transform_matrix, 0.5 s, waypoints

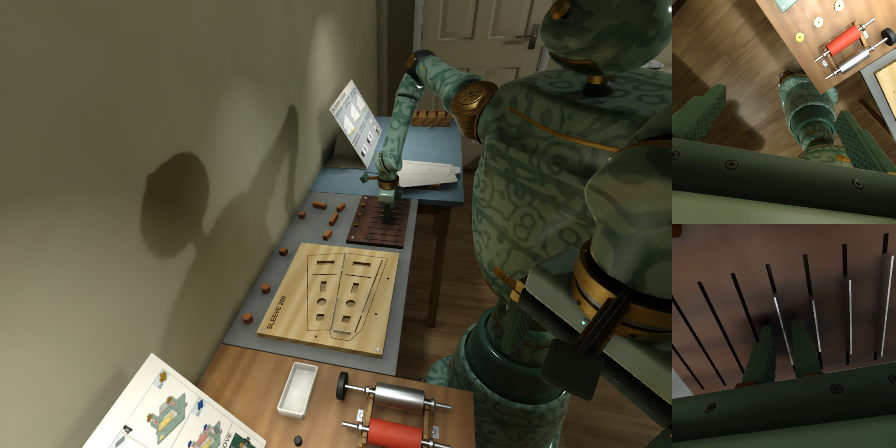R 136 -499 25, 0 0 -100, -64 -77 0, 17. L 450 291 443, 0 0 -100, 0 -100 0, 110. Base. Camera 678 357 762, -30 -74 -60, -90 43 -8
right matrix: 0.769 -0.640 0.002 0.136 -0.640 -0.769 -0.005 -0.499 0.005 0.002 -1.000 0.025; gripper: 0.017
left matrix: 1.000 0.001 0.000 0.450 0.001 -1.000 0.000 0.291 0.000 0.000 -1.000 0.443; gripper: 0.110
base: 0.000 0.000 0.000

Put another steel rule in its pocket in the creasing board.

right matrix: 0.769 -0.640 -0.005 0.136 -0.640 -0.769 0.000 -0.499 -0.004 0.004 -1.000 0.025; gripper: 0.000
left matrix: 1.000 0.001 -0.001 0.451 0.001 -1.000 0.000 0.291 -0.001 0.000 -1.000 0.443
base: 0.000 0.000 0.001
